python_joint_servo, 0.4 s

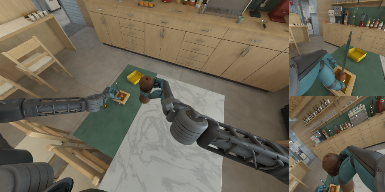R joints 85 33 -83 128 31 -56 139, 444 125 342, 7 89 -46, 100 -8 0, 46, tips 14 16 124, 21 77 125, 4 77 125, -12 73 122. L joints 90 89 -125 127 6 -47 144, 480 372 67, 47 -39 -79, -65 -76 -1, 36, tips 15 -11 125, 15 -81 126, 6 -44 75, -10 -40 67. Torso joints 387. Base. Head 25 59. Camera 221 29 676, 47 22 -86, 43 -90 0
right.servo_j([1.488, 0.569, -1.444, 2.240, 0.537, -0.984, 2.432])
right.gripper.move(0.046)
right.move_thumb(0.014, 0.016, 0.124)
right.move_index(0.021, 0.077, 0.125)
right.move_middle(0.004, 0.077, 0.125)
right.move_ring(-0.012, 0.073, 0.122)
left.servo_j([1.564, 1.545, -2.175, 2.225, 0.108, -0.823, 2.521])
left.gripper.move(0.036)
left.move_thumb(0.015, -0.011, 0.125)
left.move_index(0.015, -0.081, 0.126)
left.move_middle(0.006, -0.044, 0.075)
left.move_ring(-0.010, -0.040, 0.067)
torso.move(0.387)
base.move(0.000, 0.000, 0.000)
head.move(0.439, 1.031)

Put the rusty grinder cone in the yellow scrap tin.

right.servo_j([1.488, 0.569, -1.443, 2.240, 0.538, -0.983, 2.431])
right.gripper.move(0.032)
right.move_thumb(0.014, 0.032, 0.121)
right.move_index(0.020, 0.067, 0.124)
right.move_middle(0.005, 0.071, 0.124)
right.move_ring(-0.012, 0.070, 0.121)
left.servo_j([1.521, 1.456, -2.184, 2.166, 0.052, -0.834, 2.616])
left.gripper.move(0.027)
left.move_thumb(0.015, -0.017, 0.125)
left.move_index(0.015, -0.071, 0.126)
left.move_middle(0.006, -0.043, 0.075)
left.move_ring(-0.010, -0.040, 0.066)
